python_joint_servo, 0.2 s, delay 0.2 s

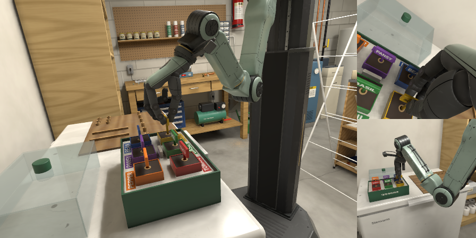R joints -4 12 122 -22 -103 27, 586 -28 137, 1 1 -100, 82 -57 0, 3, tips 19 45 149, 31 65 151, 8 68 150, -14 50 74. Torso joints 678. Base. Camera 915 393 297, -63 -71 -30, -73 68 -8
arm.servo_j([-0.064, 0.216, 2.137, -0.392, -1.798, 0.479])
arm.gripper.move(0.003)
arm.move_thumb(0.019, 0.045, 0.149)
arm.move_index(0.031, 0.065, 0.151)
arm.move_middle(0.008, 0.068, 0.150)
arm.move_ring(-0.014, 0.050, 0.074)
torso.move(0.678)
base.move(0.000, 0.000, 0.000)

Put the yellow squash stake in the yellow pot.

arm.servo_j([-0.065, 0.188, 2.117, -0.388, -1.753, 0.497])
arm.gripper.move(0.000)
arm.move_thumb(0.020, 0.050, 0.148)
arm.move_index(0.030, 0.062, 0.150)
arm.move_middle(0.008, 0.067, 0.149)
